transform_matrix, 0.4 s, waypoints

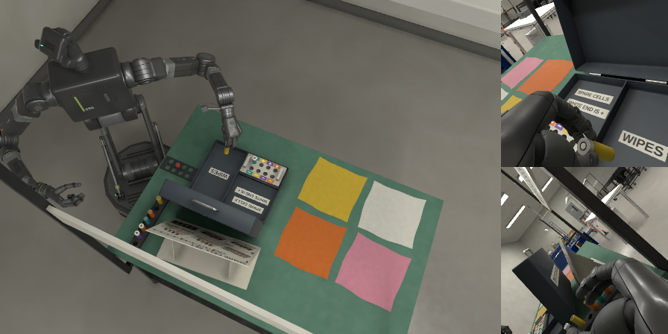R 387 -167 991, -10 99 0, 99 10 0, 36, tips 15 21 124, 24 72 125, 6 72 125, -10 40 66, -21 39 60. L 346 495 972, 13 -20 -97, -98 -16 -9, 13, tips 14 -32 124, 23 -58 125, 6 -61 125, -10 -43 56, -22 -42 51. Base. Camera 1252 339 2564, -43 12 -90, 30 95 -1
right matrix: -0.002 0.995 -0.101 0.387 0.003 0.101 0.995 -0.167 1.000 0.002 -0.003 0.991; gripper: 0.036; thumb: 0.015 0.021 0.124; index: 0.024 0.072 0.125; middle: 0.006 0.072 0.125; ring: -0.010 0.040 0.066; little: -0.021 0.039 0.060
left matrix: 0.140 -0.982 0.126 0.346 -0.966 -0.163 -0.199 0.495 0.216 -0.094 -0.972 0.972; gripper: 0.013; thumb: 0.014 -0.032 0.124; index: 0.023 -0.058 0.125; middle: 0.006 -0.061 0.125; ring: -0.010 -0.043 0.056; little: -0.022 -0.042 0.051
base: 0.000 0.000 0.000

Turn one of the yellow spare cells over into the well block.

right matrix: -0.002 0.995 -0.101 0.387 0.002 0.101 0.995 -0.166 1.000 0.002 -0.003 0.991; index: 0.024 0.073 0.125; ring: -0.010 0.041 0.066
left matrix: 0.154 -0.985 0.081 0.426 -0.983 -0.145 0.108 0.623 -0.094 -0.096 -0.991 0.954; gripper: 0.000; thumb: 0.016 -0.046 0.120; index: 0.022 -0.051 0.123; middle: 0.006 -0.053 0.122; ring: -0.010 -0.042 0.056
